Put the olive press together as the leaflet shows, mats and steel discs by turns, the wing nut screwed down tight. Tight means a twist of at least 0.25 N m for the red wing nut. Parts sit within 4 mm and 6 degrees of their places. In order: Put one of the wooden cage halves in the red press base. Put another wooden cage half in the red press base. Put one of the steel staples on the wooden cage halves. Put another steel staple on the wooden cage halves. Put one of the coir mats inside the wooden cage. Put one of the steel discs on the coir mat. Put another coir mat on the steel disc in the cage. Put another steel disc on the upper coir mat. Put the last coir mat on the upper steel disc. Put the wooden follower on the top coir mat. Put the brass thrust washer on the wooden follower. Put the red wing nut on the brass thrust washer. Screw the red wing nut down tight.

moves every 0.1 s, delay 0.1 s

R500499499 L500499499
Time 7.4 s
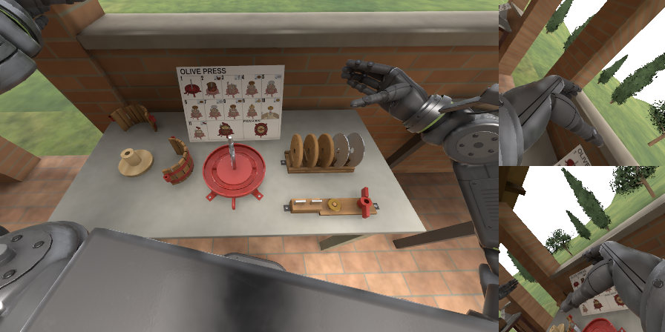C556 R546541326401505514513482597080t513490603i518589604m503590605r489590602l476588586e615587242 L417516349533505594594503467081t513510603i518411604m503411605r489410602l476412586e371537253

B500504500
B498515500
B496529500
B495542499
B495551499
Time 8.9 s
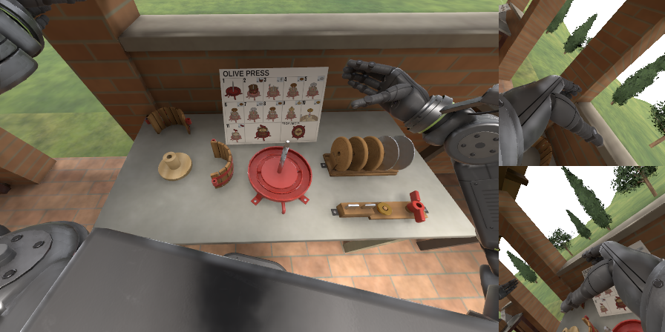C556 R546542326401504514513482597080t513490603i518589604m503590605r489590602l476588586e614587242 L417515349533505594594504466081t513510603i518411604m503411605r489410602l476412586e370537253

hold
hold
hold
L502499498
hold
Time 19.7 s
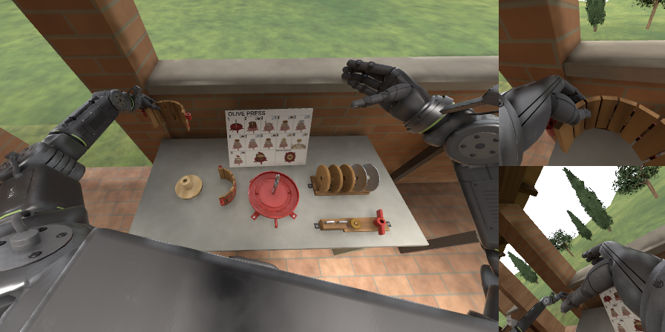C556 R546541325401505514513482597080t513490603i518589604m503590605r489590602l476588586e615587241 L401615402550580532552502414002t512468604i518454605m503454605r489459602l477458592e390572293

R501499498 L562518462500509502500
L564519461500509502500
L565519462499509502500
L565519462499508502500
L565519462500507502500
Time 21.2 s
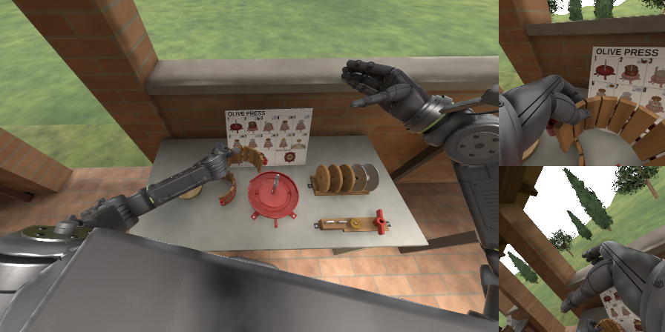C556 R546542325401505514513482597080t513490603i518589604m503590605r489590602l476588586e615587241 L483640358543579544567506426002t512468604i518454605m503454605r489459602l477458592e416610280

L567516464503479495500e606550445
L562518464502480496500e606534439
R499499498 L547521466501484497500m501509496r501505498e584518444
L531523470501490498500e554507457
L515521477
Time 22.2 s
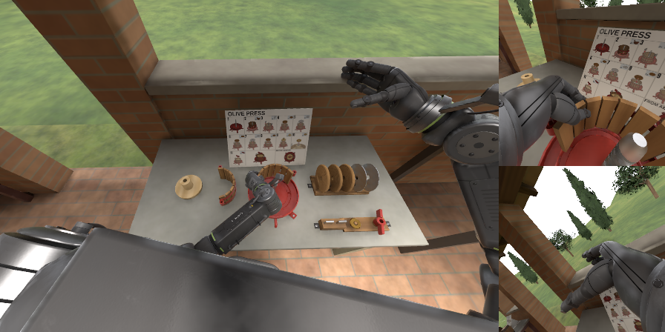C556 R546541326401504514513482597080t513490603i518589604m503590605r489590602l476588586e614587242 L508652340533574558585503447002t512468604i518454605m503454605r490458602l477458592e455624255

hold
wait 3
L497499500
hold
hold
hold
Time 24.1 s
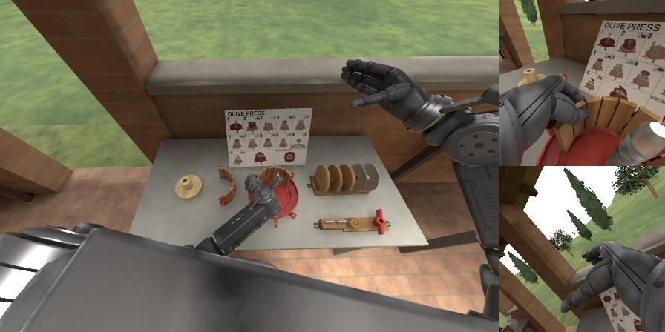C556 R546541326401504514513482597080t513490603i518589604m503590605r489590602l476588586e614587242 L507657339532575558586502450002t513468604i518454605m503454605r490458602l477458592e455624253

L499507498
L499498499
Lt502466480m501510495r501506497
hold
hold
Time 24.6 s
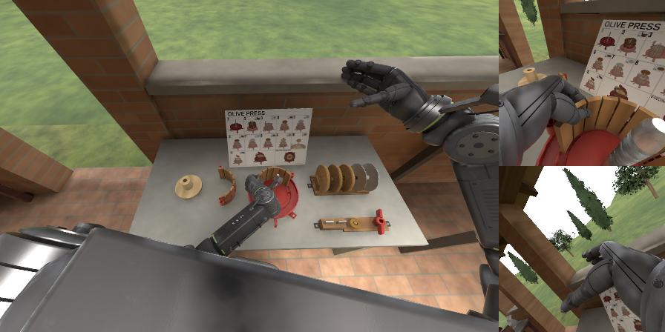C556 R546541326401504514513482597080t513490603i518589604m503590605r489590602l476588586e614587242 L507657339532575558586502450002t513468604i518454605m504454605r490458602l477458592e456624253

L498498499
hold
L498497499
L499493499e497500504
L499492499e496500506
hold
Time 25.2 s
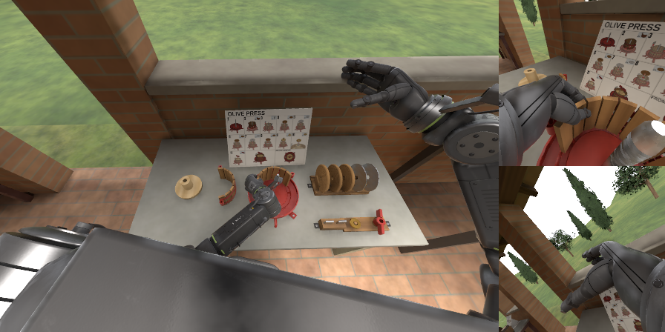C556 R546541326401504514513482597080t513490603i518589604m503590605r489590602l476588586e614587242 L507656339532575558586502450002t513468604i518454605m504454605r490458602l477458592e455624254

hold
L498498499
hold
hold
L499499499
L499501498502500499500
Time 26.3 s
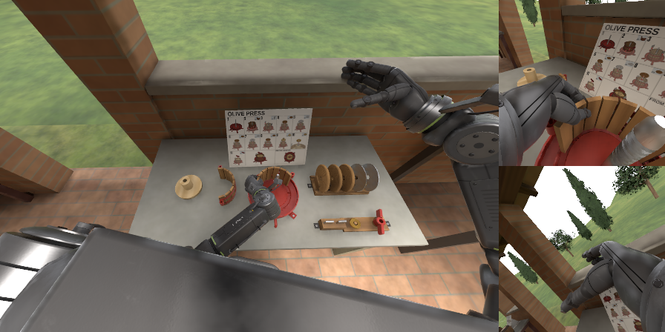C556 R546541326401504514513482597080t513490603i518589604m503590605r489590602l476588586e614587242 L507657339533572561587503450002t513468604i518454605m505454605r490458602l477458592e455624253

L499508498
L499498499
hold
hold
hold
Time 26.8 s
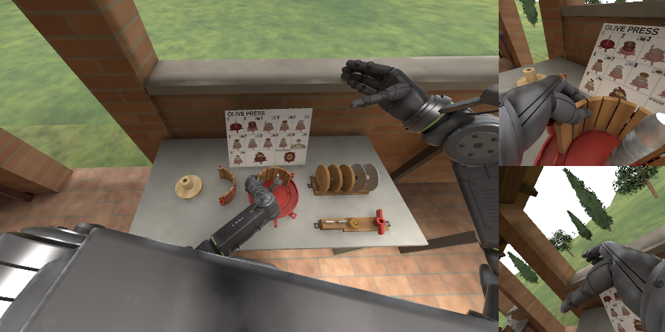C556 R546542326401504514513482597080t513490603i518589604m503590605r489590602l476588586e614587242 L507657339533572561586503450002t513468604i518454605m505454605r490459602l477458592e455624253

hold
hold
L498495498
L499492498
L499492499
L499495499
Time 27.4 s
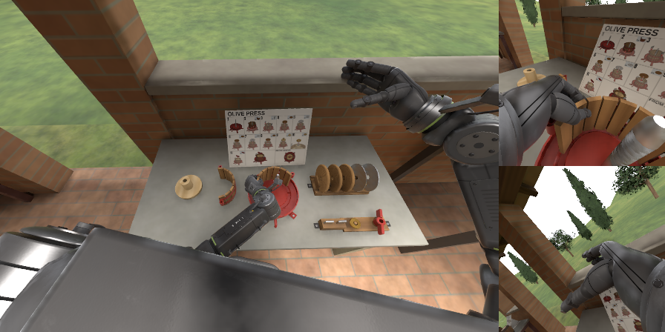C556 R546541326401504514513482597080t513490603i518589604m503590605r489590602l476588586e614587242 L507656339533572561587503450002t513468604i518454605m505454605r490459602l477458592e455624252

hold
hold
hold
L499501500502500499500
L499504500503500499500
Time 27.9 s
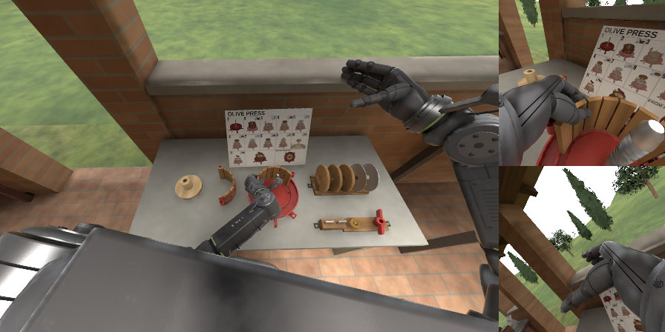C556 R546541326401504514513482597080t513490603i518589604m503590605r489590602l476588586e614587242 L507655339533572561587503450002t513468604i518454605m505454605r490459602l477458592e455624252

L499506500t501466481m499509496
L499506499
L498506498
L498506498
L499499499
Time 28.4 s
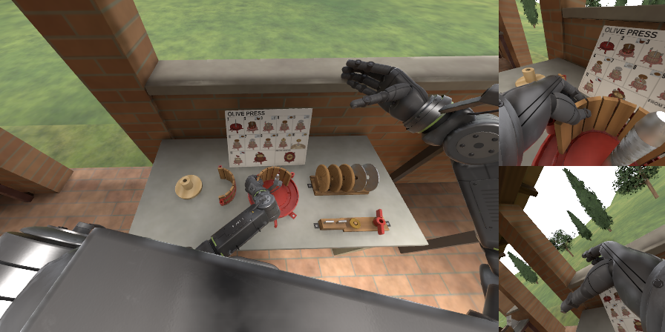C556 R546542326401504514513482597080t513490603i518589604m503590605r489590602l476588586e614587242 L507657339533570563587504450001t513468604i518453605m502455605r490459602l477458592e454625252

L499498499
hold
hold
Lm502509495
hold
L499498499501501500500
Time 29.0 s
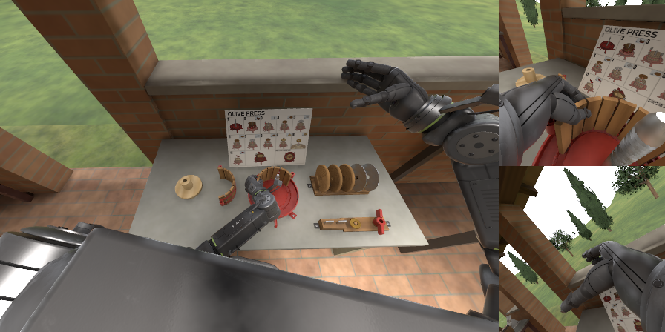C556 R546541326401504514513482597080t513490603i518589604m503590605r489590602l476588586e614587242 L507657339533571563587504450002t513468604i518454605m503455605r490459602l477458592e455624252

L500495501501505500500
L501492505501511499500
L504492512502520499500
L506494517503528499500e462498525
L505496516503527499500e459495532
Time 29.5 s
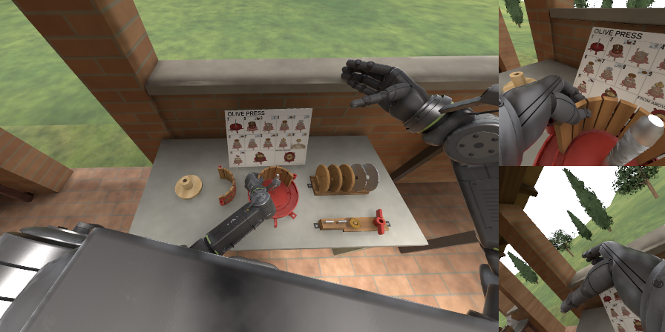C556 R546541326401504514513482597080t513490603i518589604m503590605r489590602l476588586e614587242 L509655342545569556575505434002t513468604i518454605m504454605r490458602l477458592e447625256

L503497512502522499500e466494529
L501497507
L500498502500506499500
hold
hold
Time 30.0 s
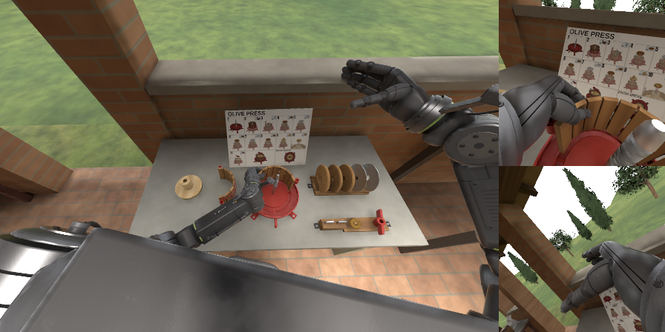C556 R546542325401504514513482597080t513490603i518589604m503590605r489590602l476588586e614587241 L511655345555568548561506421002t513468604i518454605m504454605r490458602l477458592e439623263

hold
hold
L499500500499500499500
L499502499
L499504499498499499500
L499505499498499499500
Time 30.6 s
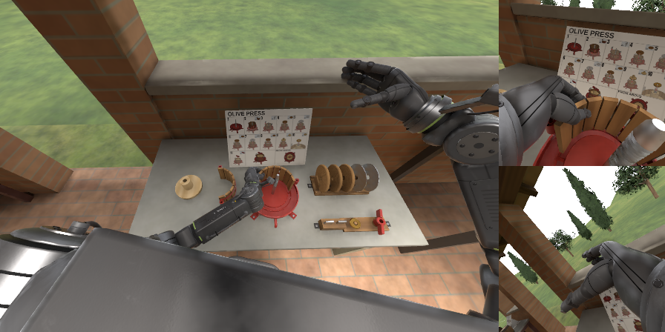C556 R546542326401504514513482597080t513490603i518589604m503590605r489590602l476588586e614587241 L511655345555569547561505421002t513468604i518454605m504454605r490458602l477458592e439623263

L499506499498499500500
L499506499
L499506499
L499506499
L499506498
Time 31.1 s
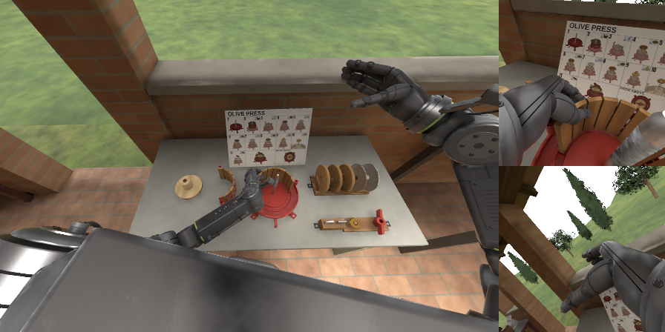C556 R546542326401504514513482597080t513490603i518589604m503590605r489590602l476588586e614587241 L511658345555570546562504421002t513468604i518454605m504454605r490458602l477458592e440623262

L499505498
L499503499
L499501499500500499500
hold
hold
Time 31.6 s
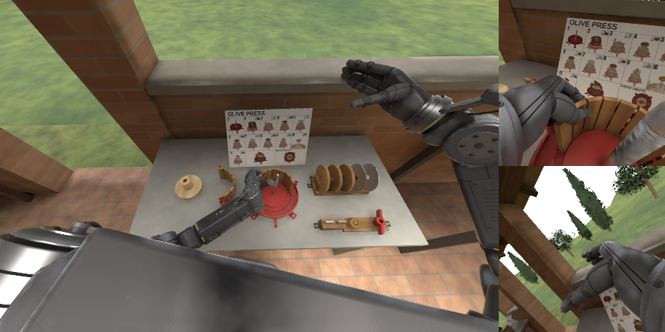C556 R546542326401504514513482597080t513490603i518589604m503590605r489590602l476588586e614587242 L511660345555570546562503421002t513468604i518454605m504454605r490458602l477458592e441623262

Lt500478490i499515493m500506497r500503498
L498500500500500500500t500496499i500503499m500501500r500501500
Lt500501500i499499500m500499500r500499500l500499500
Lt499501500i497498500m500498500r500498500l500498500
Lt499501500i499498500m500497500r500497500l500497500
L499498499t499501499i499497500m500497500r500497500l500496500
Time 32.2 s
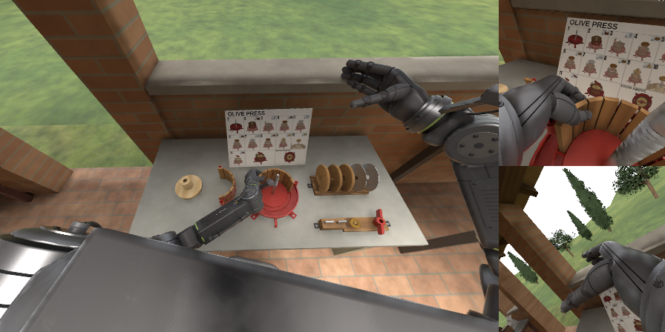C556 R546542326401504514513482597080t513490603i518589604m503590605r489590602l476588586e614587242 L511660345555570546562503421008t513472605i519452606m503452605r490456602l477455592e440623262

L499494499t499506499i499493500m500493500r501493500l500490500
L499488499t500510499i499490500m500490500r500489500l500488500
L499477499t500508500e496499504
L498467498t500501500i500499500m500498500r499494500e495499505
L494455496500499502500t500501500i500498499m500497500r499493500l500494500e493498505
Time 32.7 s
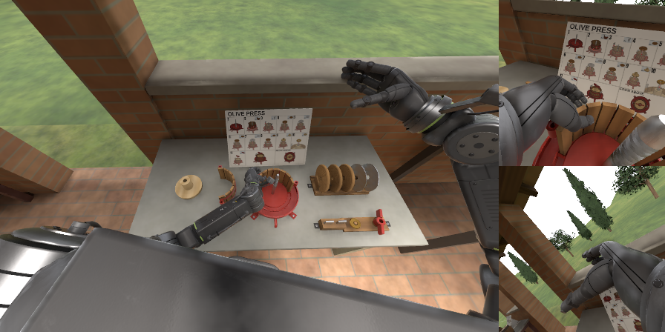C556 R546541326401504514513482597080t513490603i518589604m503590605r489590602l476588586e614587242 L511654345555570546562503421025t513480604i518442606m503442605r490445602l477443592e439623263

L487448494500499505500i500498500e493499502
L477449489500498509500r500496500e495501492
L467455484500497513500e498503480
L455470478500496518500e498505464
L446485474500495522500e498504452
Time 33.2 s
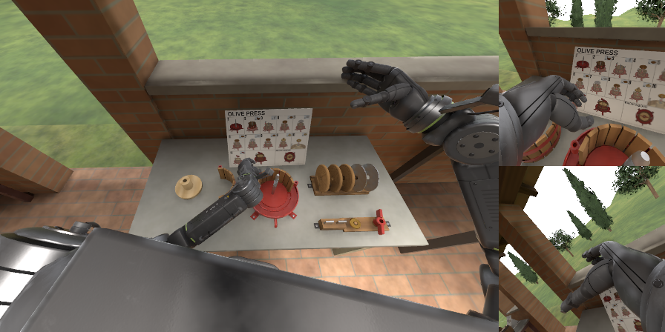C556 R546542326401504514513482597080t513490603i518589604m503590605r489590602l476588586e614587241 L500634340543577547563512423028t513481604i518440606m503440605r489440602l477438592e437624257

L443501473500494523500e499502444
L445514474500494522500e495498447
L455531479500495519500
L465546484500496515500
L477553490500497510500
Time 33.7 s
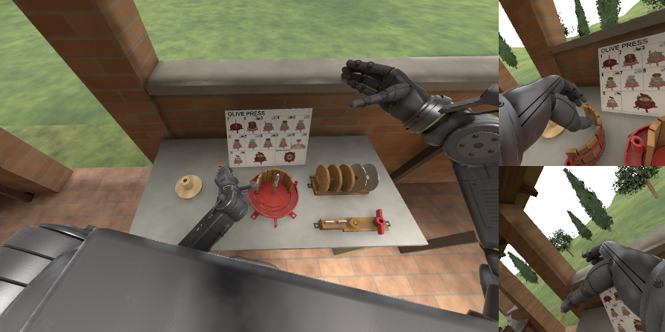C556 R546542326401504514513482597080t513490603i518589604m503590605r489590602l476588586e614587242 L479642331516586549562530427028t513481604i518440606m503440605r489440602l477438592e433623239

L485550494500498506500
L492539497
L496527499
hold
L499506499
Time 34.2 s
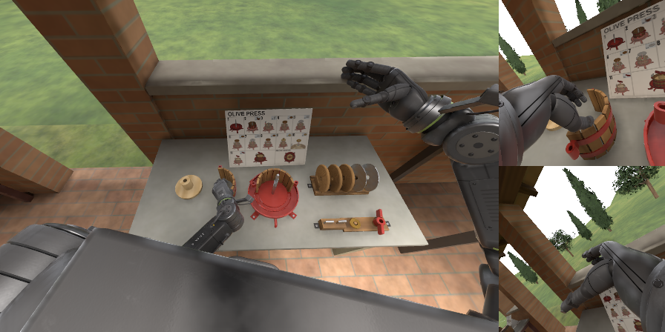C556 R546542326401504514513482597080t513490603i518589604m503590605r489590602l476588586e614587242 L475658330510586549561534429028t513481604i518440606m503440605r489440602l477438592e432623236

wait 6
L500500500
hold
hold
hold
L500504499
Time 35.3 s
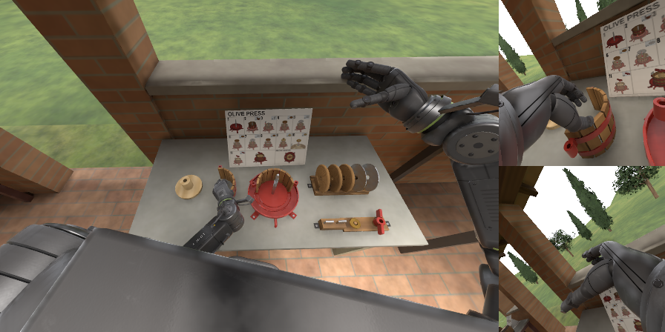C556 R546542326401504514513482597080t513490603i518589604m503590605r489590602l476588586e614587242 L475659330510586549561533428028t513481604i518440606m503440605r489440602l477438592e433623236

L501509499
L502518500e502502505
L502524501e504502507
L501526502e504502508
L500524502t500498501i500504500m500502501r500503500l500502500e501501511
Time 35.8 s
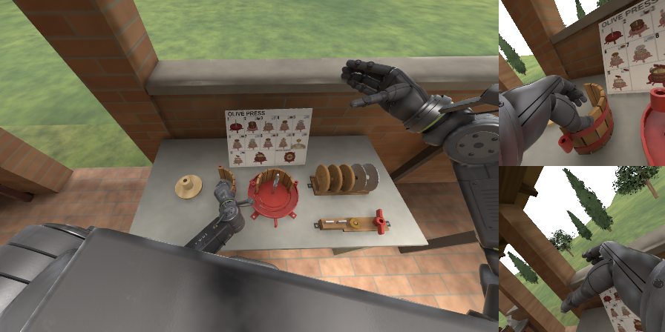C556 R546541326401504514513482597080t513490603i518589604m503590605r489590602l476588586e614587242 L476665330510586549561534429028t513481604i518440606m503440605r489440602l477438592e434623238

L500518501t500496501i500506500m500504501r500505500l500504500e499501510
L499513500t500496500i500506500m500505500e499501508
Lt500494500i500506500m500506500r500505500l500505500
Lt500495500i500506500m500506500r500505500l500505500
Lt500495500i500506500m500506500r500505500l500506500
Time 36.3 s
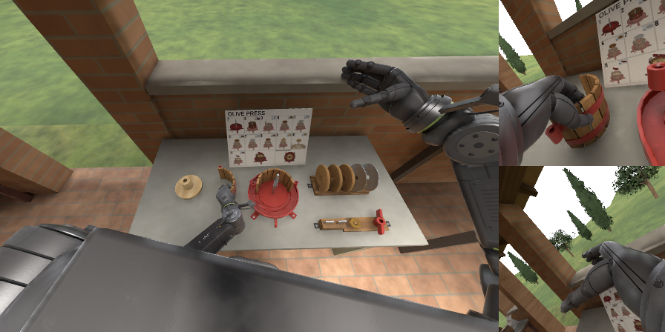C556 R546541326401504514513482597080t513490603i518589604m503590605r489590602l476588586e615587242 L477671331510586549561534429016t513475605i518448606m503446606r489446602l477444592e434623241

Lt500495500i500503500m500506500r500505500l500506500
Lt500499499i500501499m500506499r500505500l500506500
Lm500506499r500505500l500506500
Lt500500499m500506499r500505500l500506500
Lt501483495i499511497m500502498r500506500l501502499
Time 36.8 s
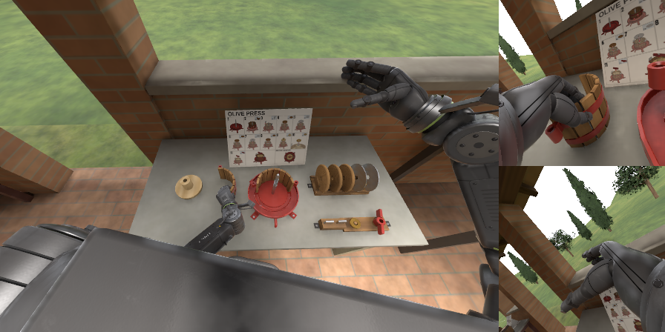C556 R546541326401504514513482597080t513490603i518589604m503590605r489590602l476588586e614587242 L476672331510586549561533428009t513474605i518449606m503455605r489453602l476452592e433623241

Lt503470488i499517494m500504497r500504500l501502499
Lt505461478i499522490m501507495l501502499
Lt502470485i499519492m501506497l499500500
Lt500476488i499518492
L499496499t498477489l499500500
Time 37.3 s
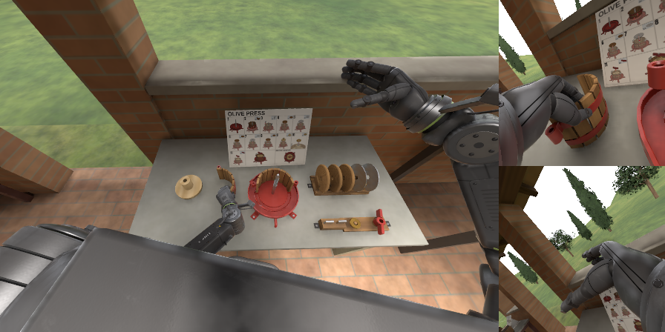C556 R546541326401504514513482597080t513490603i518589604m503590605r489590602l476588586e615587242 L476672331510587549561533428003t517469604i519450606m504456604r489458602l477454592e433623241

L499490499t498476488l500501500
L499480499
L499472499
L499469499t497477488i503518492
L499472499t497474487i503520491m500507496l500501500
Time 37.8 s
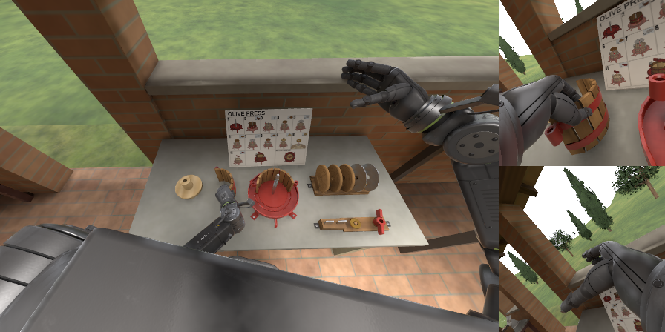C556 R546541326401504514513482597080t513490603i518589604m503590605r489590602l476588586e615587242 L476665331510587549561533428001t517468603i513451605m504456604r489458602l477455592e432623239

L500480499t497471484i501522489m500508495
Lt496467481m500508495l500502499
Li498521490
Lt495467481
L499499500
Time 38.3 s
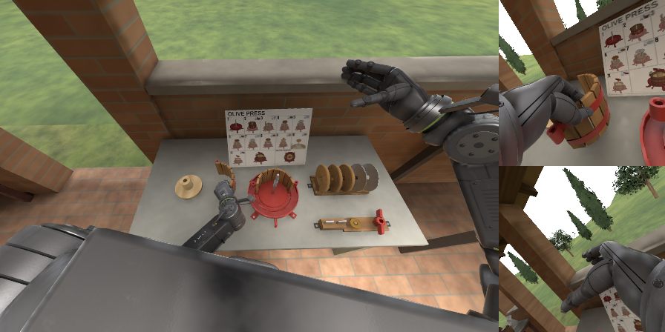C556 R546541326401504514513482597080t513490603i518589604m503590605r489590602l476588586e614587242 L476659331510587549561533428001t518468604i517451606m505457604r489458602l478456591e432623239

Lt494469481i500524488
hold
L499498498
L498495494501504501500
L496491488502510501500t493469482
